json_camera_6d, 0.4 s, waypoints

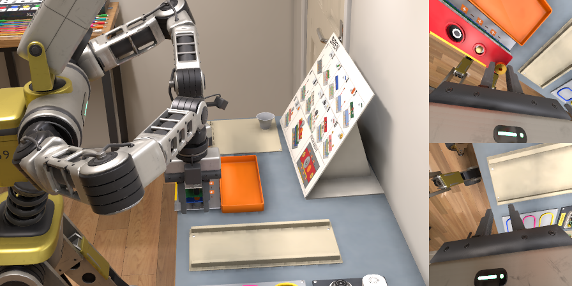R -40 128 1428, 4 88 47, 100 -7 4, 34. L -45 52 1616, 4 88 47, 42 41 -81, 25. Base. Camera 912, -5 -88 -47
{"right": {"position": [-0.040, 0.128, 1.428], "rotation": [-0.071, -0.465, 0.883, 0.996, -0.072, 0.042], "gripper": 0.034}, "left": {"position": [-0.045, 0.052, 1.616], "rotation": [0.905, -0.236, 0.355, 0.424, 0.414, -0.805], "gripper": 0.025}, "base": [0.000, 0.000, 0.000]}

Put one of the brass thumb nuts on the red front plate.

{"right": {"position": [-0.040, 0.128, 1.429], "rotation": [-0.071, -0.465, 0.883, 0.996, -0.072, 0.042], "gripper": 0.034}, "left": {"position": [-0.045, 0.062, 1.620], "rotation": [0.905, -0.236, 0.355, 0.424, 0.413, -0.806], "gripper": 0.018}, "base": [0.000, 0.000, 0.000]}
